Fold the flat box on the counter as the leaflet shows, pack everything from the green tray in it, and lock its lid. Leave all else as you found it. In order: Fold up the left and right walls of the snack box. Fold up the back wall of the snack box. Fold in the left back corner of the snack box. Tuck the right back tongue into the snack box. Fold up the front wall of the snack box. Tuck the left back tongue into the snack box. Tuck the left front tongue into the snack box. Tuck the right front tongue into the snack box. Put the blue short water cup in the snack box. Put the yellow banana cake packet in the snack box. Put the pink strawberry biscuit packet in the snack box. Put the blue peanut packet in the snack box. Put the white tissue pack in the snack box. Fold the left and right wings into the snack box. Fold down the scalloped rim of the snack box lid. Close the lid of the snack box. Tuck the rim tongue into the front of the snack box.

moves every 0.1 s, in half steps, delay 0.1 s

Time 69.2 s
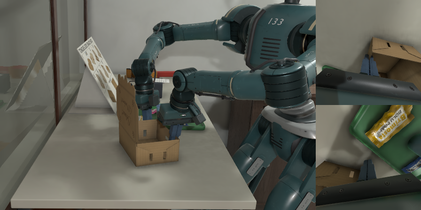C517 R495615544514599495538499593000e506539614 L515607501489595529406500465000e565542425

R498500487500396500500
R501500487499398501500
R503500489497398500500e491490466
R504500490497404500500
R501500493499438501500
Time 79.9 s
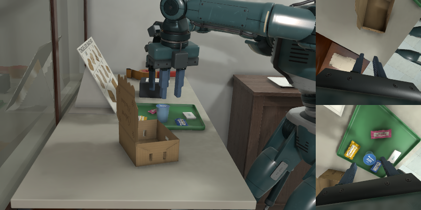C517 R504587580500600500567500575071e548526639 L509560459498599515593496535028e579514421

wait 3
R515526490
R529554478
R524568481
R513570490499498499500
R507562496
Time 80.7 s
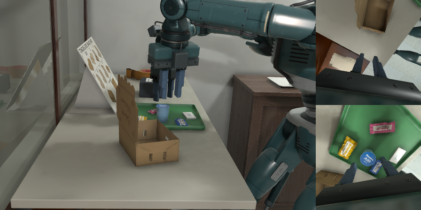C517 R508600576500600500566500575071e547530638 L509560459498599515593496535028e579514421

R501550499
R499534499
R500522500
hold
R500502500
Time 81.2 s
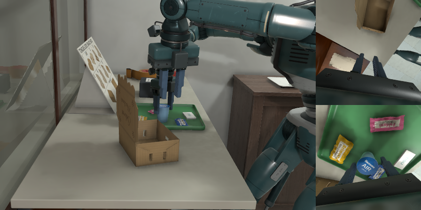C517 R509609576501600500566500575071e546533637 L509560459498599515593496535028e579514421

R500500500500500500497
hold
hold
R500500500500500500497
hold
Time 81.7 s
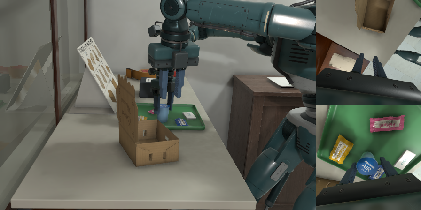C517 R509609576501600500566500575065e546533637 L509560459498599515593496535028e579514421

R500500500500500500497
hold
R500500500500500500497
hold
hold
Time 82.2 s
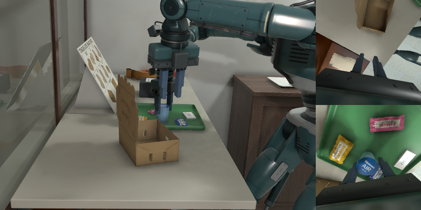C517 R509609576501600500566500575059e546533637 L509560459498599515593496535028e579514421

R500500500500500500497
hold
R500500500500500500497
hold
R500500500500500500497
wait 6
R500484500
R500464500
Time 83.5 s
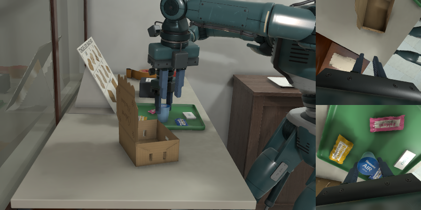C517 R509609576501600500566500575053e547533637 L509560459498599515593496535028e579514421

R499436499
R498416493500494500500
R495414476501466501500e490470490 Le500500500
R493426455501436501500e472468471
R490450429500422500500
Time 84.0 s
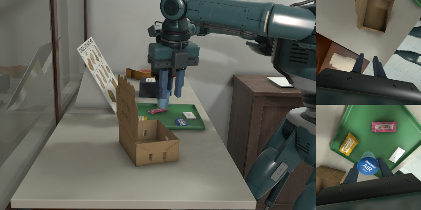C517 R508590572500600500552500586053e545526635 L509560459498599515593496535028e579514421

R487470415500420500500
R485480408500420500500
R485484406500424500500
R485486406500436500500
R487486407500452500500
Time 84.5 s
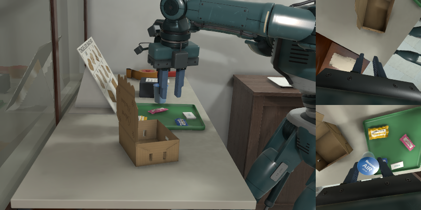C517 R504582548500600500481500598053e531524615 L509560459498599515593496535028e579514421

R487484407499474501500
R487484407
R485492408
R485502414
R490516446e492502445
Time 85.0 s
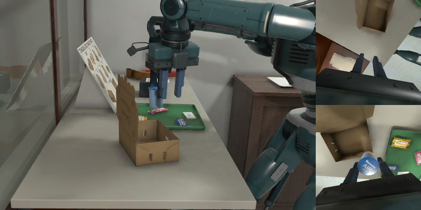C517 R500579523500600500464500593053e524523591 L509560459498599515593496535028e579514421

R497526483e497506480
R499520501
R500508503
hold
hold
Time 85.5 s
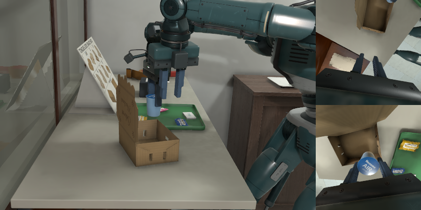C517 R499583519500600500465500594053e524524589 L509560459498599515593496535028e579514421

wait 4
R497498500
hold
R500500500
hold
hold
hold
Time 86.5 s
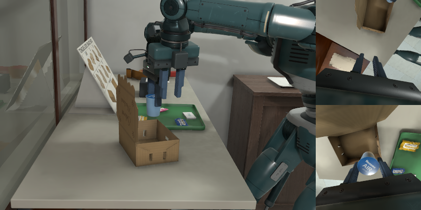C517 R499583519500600500465500594053e524524589 L509560459498599515593496535028e579514421

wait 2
R499534501
R499568501
R499584501
R499580501
R500568500
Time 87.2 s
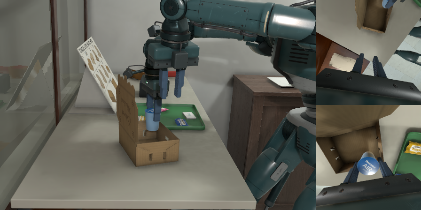C517 R498600519500600500465500594053e524533588 L509560459498599515593496535028e579514421

R500552500
R501536499
R501522499
R500510500
R499502501500500500508
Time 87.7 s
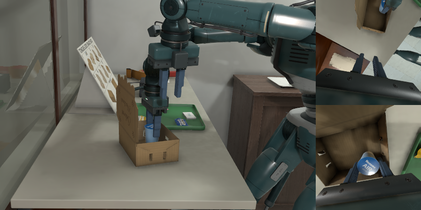C517 R499609519500600500465500594053e524537587 L509560459498599515593496535028e579514421

hold
hold
hold
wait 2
R500480500
R500460500
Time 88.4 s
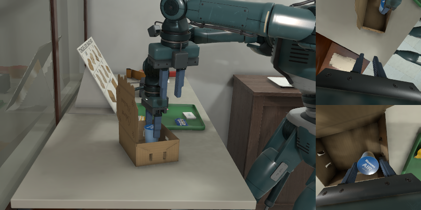C517 R498608519500600500465500593061e524536587 L509560459498599515593496535028e579514421

R501450499
R501450499
R499452501
R499452504
R499452507
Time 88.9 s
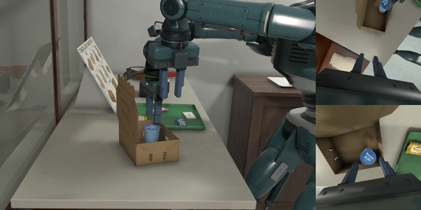C517 R498594519500600500465500594061e524530589 L509560459498599515593496535028e579514421

R499456513
R495462523
R492470531
R490482540
R490496545501500499503
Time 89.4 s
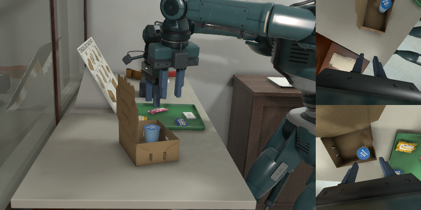C517 R497585526500600500465500594061e525526596 L509560459498599515593496535028e579514421

R488502547e509492539
R488504547500500500500
R488502547
R488502547500506500500
R488502547500532500500
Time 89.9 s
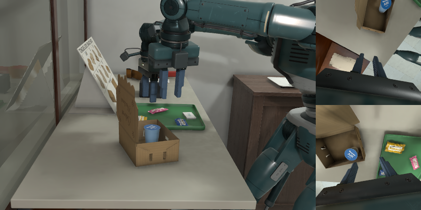C517 R494585539500600500466500594064e527525606 L509560459498599515593496535028e579514421

R488502547500562500503
R488504547501578499500
R488504547501586499500
R488502547500588500500
R488502547500588500500
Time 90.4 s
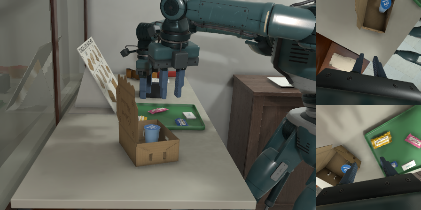C517 R491586552500600500537500593067e531526615 L509560459498599515593496535028e579514421

R488502547500588500500
R488502547500590500500e516496529
R488504547499590499500e515492525
R490508545499588499500e513502524
R491518538500582500500e510508518
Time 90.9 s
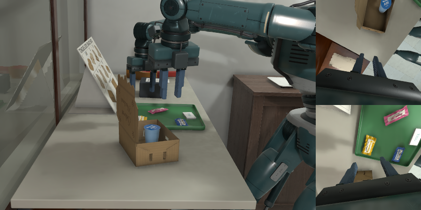C517 R488587565500600499594500534067e535526623 L509560459498599515593496535028e579514421

R494528527500572500500
R496528516501542499500
R499520504500514500500
R500510500
hold
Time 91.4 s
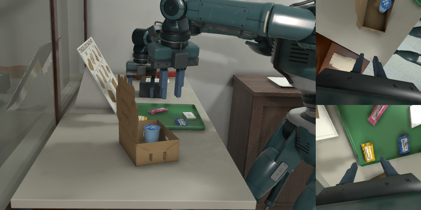C517 R487593569500600499600500500067e536528625 L509560459498599515593496535028e579514421

hold
hold
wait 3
R501534499500502500497
R503568497500504500496
R504582498
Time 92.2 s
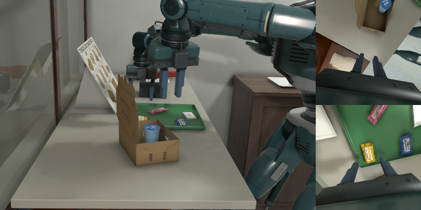C517 R487600569500600499600500499063e536531624 L509560459498599515593496535028e579514421

R501578499500502500500
R501566499
R500552500
R500536500
R500522500
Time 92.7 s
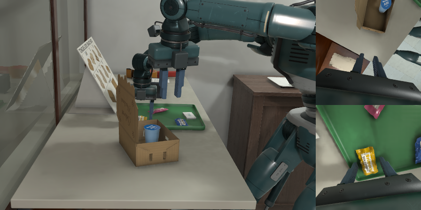C517 R487617569500600500600500498063e535537621 L509560459498599515593496535028e579513421

R500510500
hold
hold
R501500501500500500497
R500500500500500500496
R500500500
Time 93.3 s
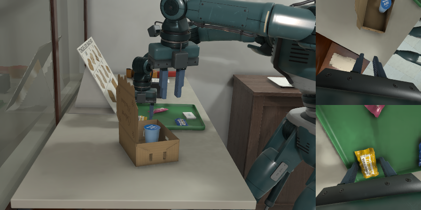C517 R487618569500600499600500498059e535538621 L509560459498599515593496535028e579513421

R500500500500500500497
hold
R500500500500500500497
hold
R500500500500500500497
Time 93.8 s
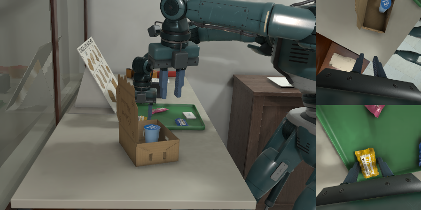C517 R487618569500600499600500498053e535538621 L509560459498599515593496535028e579513421

hold
R500500500500500500497
hold
R500500500500500500497
hold
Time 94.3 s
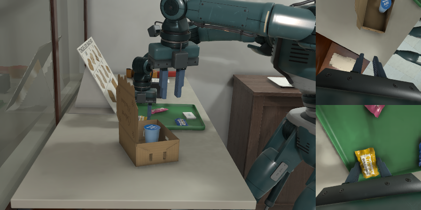C517 R487618569500600499600500498044e535538621 L509560459498599515593496535028e579513421

R500500500500500500497
hold
R500500500500500500497
hold
R500500500500500500497
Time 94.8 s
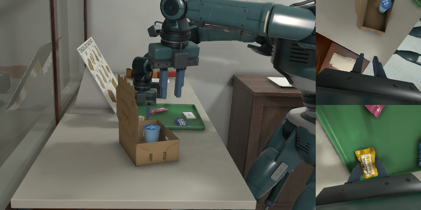C517 R487618569500600499600500498039e535538621 L509560459498599515593496535028e579513421

hold
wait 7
R500492500
R500480500
R500464500
R500450500
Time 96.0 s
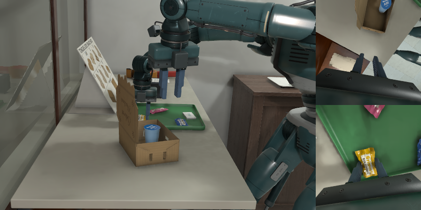C517 R487615569500600499600500498036e535536622 L509560459498599515593496535028e579513421

R500444500
R500446500501498499500e500472503
R500446500501490499500
R500446497500476500500
R503448494500450500500
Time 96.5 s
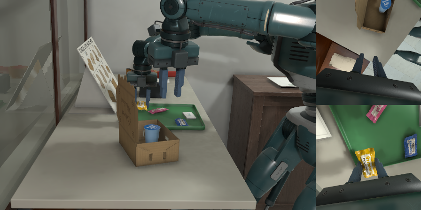C517 R487600569500600500600500503036e536530624 L509560459498599515593496535028e579513421

R503448489500426500500
R504454479500414500500
R506462465500412500500
R509476453500412500500
R510488449500412500500
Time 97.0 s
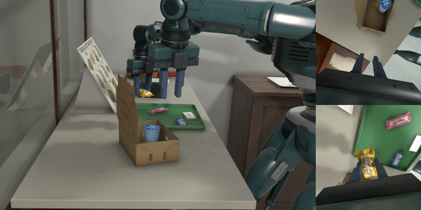C517 R489588563500600500572500569036e534526620 L509560459498599515593496536028e579513421

R510496449500414500500e484492468 Le501500501
R512498447500414500500
R510498446499414501500
R510498446499416501500
R510500446500428500500
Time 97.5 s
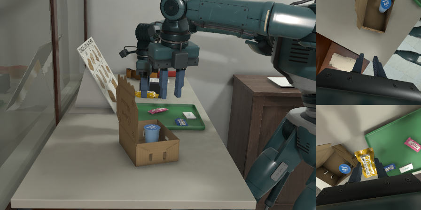C517 R491587548500600500498500600036e529526611 L509560459498599515593496535028e579513421

R510502446500446500500
R512502447500470500500
R512500447
R510498446
R510498446
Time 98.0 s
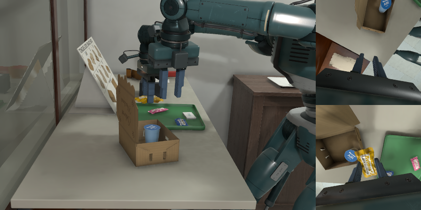C517 R494587533500600500465500594036e525526599 L509560459498599515593496535028e579513421

R510500446
R512500447
R512500447
R510500446e496494455 Le500502500
R510500446
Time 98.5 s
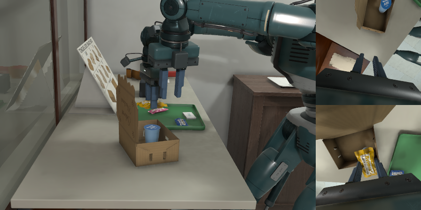C517 R497587518500600500465500594036e523526586 L509560459498599515593496535028e579513421

R510498446
R512500447
R510504449
R509516453
R506526462
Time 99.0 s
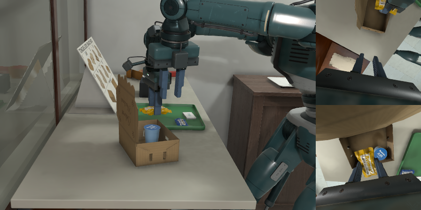C517 R500587504500600500465500594036e524527573 L509560459498599515593496535028e579513421

R502526480
R500520494
R500512500
hold
hold
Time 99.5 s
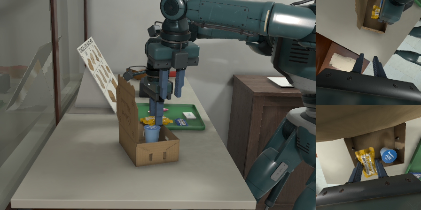C517 R500593500500600500465500594036e524529570 L509560459498599515593496535028e579513421

hold
hold
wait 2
R501534501
R503570500
R501586499
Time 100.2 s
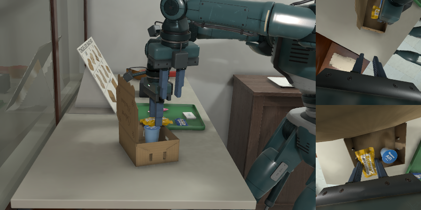C517 R500598500500600500465500594036e524533569 L509560459498599515593496535028e579513421

R500580500
R500568500
R500552500
R500536500
R500524500500502500508
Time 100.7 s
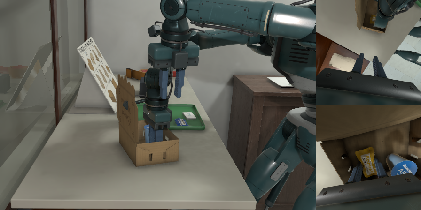C517 R501616500500600500465500594036e526542567 L509560459498599515593496535028e579513421

hold
R500502500
R500500500
R500500500499500501508
hold
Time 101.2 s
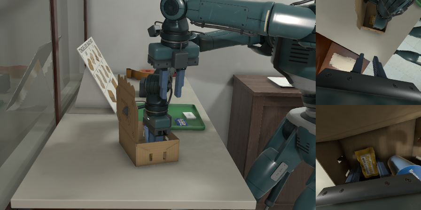C517 R500618500500600500466500594048e526543567 L509560459498599515593496535028e579513421

R500500500500500500500
hold
R500500500
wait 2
R500470500
R500438500
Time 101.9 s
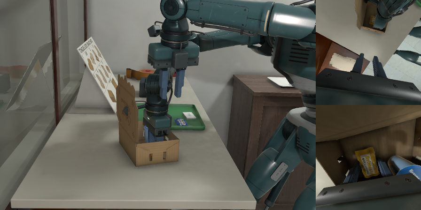C517 R501616500500600500466500594052e526542567 L509560459498599515593496535028e579513421

R500426500
R500430500
R499430501
R500428503
R502432513
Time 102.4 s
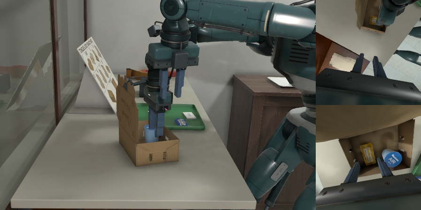C517 R500596500500600500466500594052e524531570 L509560459498599515593496535028e579513421

R502438524
R500452544
R501468559
R501486568
R502496571501500499503
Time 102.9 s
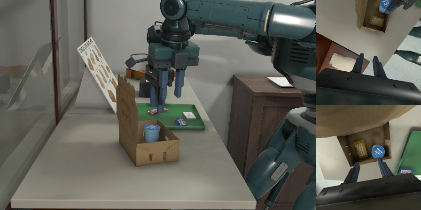C517 R501585513500600500466500594052e523525584 L509560459498599515593496535028e579513421

R502502571
R502502571e508494563
R502502571e513494568
R502502571500500500504e516494565
R500502572500508500500e518500565
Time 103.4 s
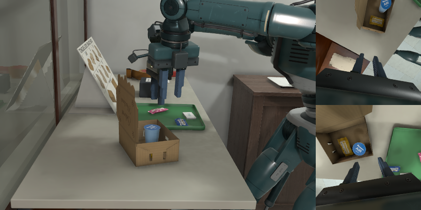C517 R502585533500600500466500594059e526524603 L509560459498599515593496535028e579513421

R502502571500520500500e521500562
R502502571501548499500e524502562
R502502571501574499504e525504557
R500502572500586500500e530502559
R502504571500588500503e532498556
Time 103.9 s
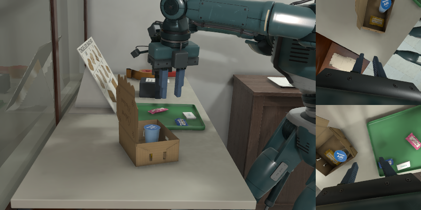C517 R502586552500600500517500599063e533525620 L509560459498599515593496535028e579513421

R502502571501588499500
R502500571501588499500
R502500571500588500500
R502502571500590500500
R500502572500588500500
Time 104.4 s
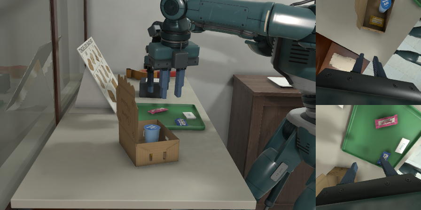C517 R503586572500600500585500553066e544526634 L509560459498599515593496535028e579513421

R500502572500588500503
R502502571500588497500
R502502571500588497500
R502502571500588500500e545496532
R502506571501588501500
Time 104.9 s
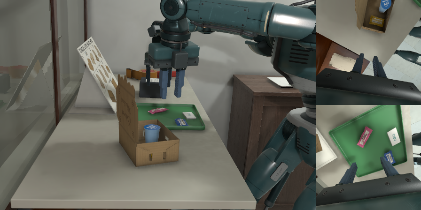C517 R503587592500600499596500471069e556527645 L509560459498599515593496535028e579513421

R501514568501588499500
R501524559501582499500
R501526534500552500500
R500526511
R500516500
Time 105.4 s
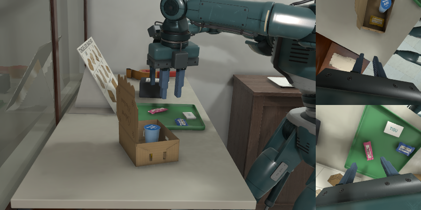C517 R504592604500600500565500424069e562528649 L509560459498599515593496535028e579513421

hold
hold
R500500500500500500500
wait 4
R500532497500502500497
R501568496
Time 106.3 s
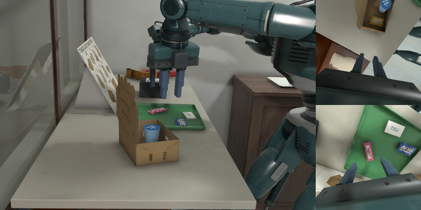C517 R504594604500600500565500424069e562528649 L509560459498599515593496535028e579513421

R503582497500502500497
R501578499
R501566499500502500497
R501552499
R500536500499500501497
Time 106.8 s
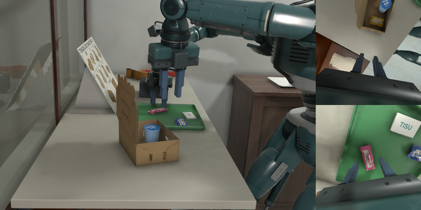C517 R504614603501600500564500423060e558532646 L509560459498599515593496535028e579513421

R500522500
R500508500501500501497
R500502500
R500500500500500500497
hold
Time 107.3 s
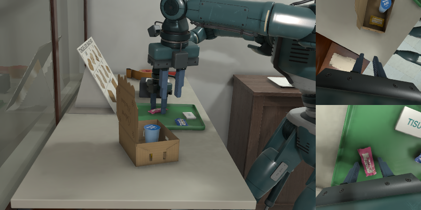C517 R504618603500600500564500423051e557533646 L509560459498599515593496535028e579513421

R501500501500500500497
hold
R500500500500500500497
hold
R500500500500500500497
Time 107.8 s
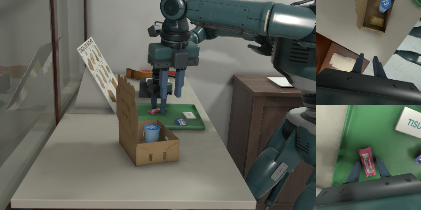C517 R504618603500600500564500423045e558533646 L509560459498599515593496535028e579513421

hold
R500500500500500500497
hold
R500500500500500500497
hold
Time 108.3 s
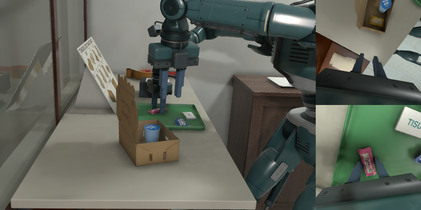C517 R504618603500600500564500423036e558533646 L509560459498599515593496535028e579513421

R500500500500500500497
hold
R500500500500500500497
hold
R500500500500500500497
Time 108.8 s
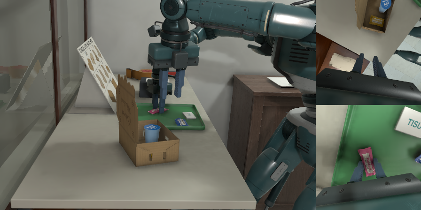C517 R504618603500600500564500423030e558533646 L509560459498599515593496535028e579513421

hold
R500500500500500500497
hold
R500500500500500500497
hold
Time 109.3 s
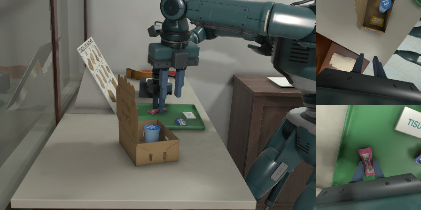C517 R504618603500600500564500423024e558533646 L509560459498599515593496535028e579513421

hold
hold
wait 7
R501500499
hold
hold
